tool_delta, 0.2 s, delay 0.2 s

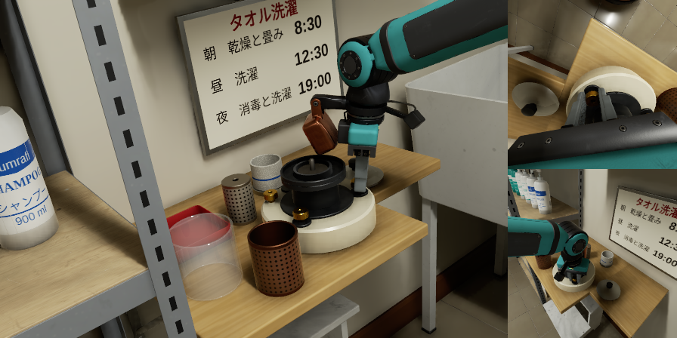R 128 443 888, -13 99 3, -25 0 -97, 23. Camera 518, -6 40 91, 99 16 0

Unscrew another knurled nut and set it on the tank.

R498495501486500394492
